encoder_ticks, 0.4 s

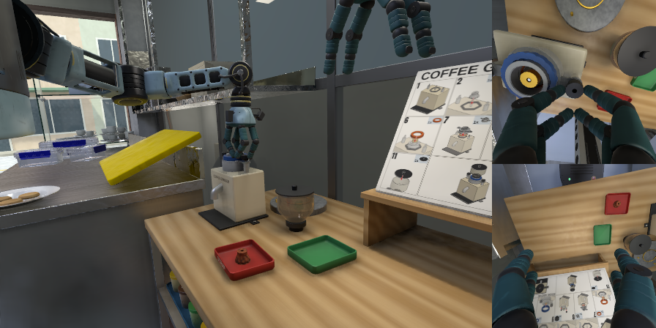R joints 98 12 -74 57 -93 109 136, 564 -78 389, 0 0 -100, 0 100 0, 112, tips 19 -66 131, 19 66 131, -19 66 131, -19 -66 131. L joints 70 55 -67 78 -100 98 -50, 522 362 208, -8 -2 -100, 34 -94 -1, 24, tips 19 21 131, 19 -20 131, -19 -8 127, -19 8 127. Torso joints 738. Base. Camera 256 -387 324, 35 92 -18, 93 -36 -6
3167,2182,1203,2695,993,3289,3593,112,19,-66,131,19,66,131,-19,66,131,-19,-66,131,2843,2673,1288,2936,913,3159,1484,24,19,21,131,19,-20,131,-19,-8,127,-19,8,127,738,0,0,2048

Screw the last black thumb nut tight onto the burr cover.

3167,2182,1203,2695,993,3289,3592,112,19,-66,131,19,66,131,-19,66,131,-19,-66,131,2820,2667,1325,2937,915,3126,2108,31,19,24,131,19,-23,131,-19,-21,130,-19,22,130,738,0,0,2048
